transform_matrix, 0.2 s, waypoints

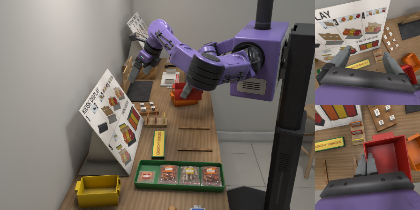R 352 93 134, 45 19 -87, 39 -92 0, 7. L 469 289 284, 50 -4 -87, -9 -100 0, 94. Base. Camera -128 1340 725, 40 -81 -43, -90 -43 -3
right matrix: 0.806 0.385 0.449 0.352 0.338 -0.923 0.186 0.093 0.486 0.002 -0.874 0.134; gripper: 0.007
left matrix: 0.862 -0.086 0.500 0.469 -0.076 -0.996 -0.041 0.289 0.502 -0.003 -0.865 0.284; gripper: 0.094
base: 0.000 0.000 0.000

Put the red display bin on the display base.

right matrix: 0.806 0.385 0.449 0.352 0.338 -0.923 0.185 0.093 0.485 0.002 -0.874 0.134; gripper: 0.000
left matrix: 0.862 -0.086 0.500 0.469 -0.077 -0.996 -0.040 0.289 0.502 -0.004 -0.865 0.284
base: 0.000 0.000 0.001
